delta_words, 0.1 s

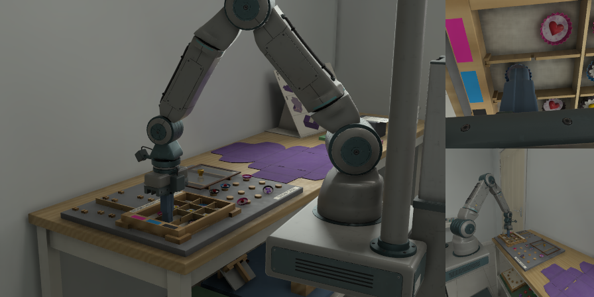R -135 533 1387, 0 100 0, 58 0 82, 0. Base. Camera 1374, 0 25 97, 100 0 0

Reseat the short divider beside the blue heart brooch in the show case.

R right 9 away 13 tipaway 0 B500500500
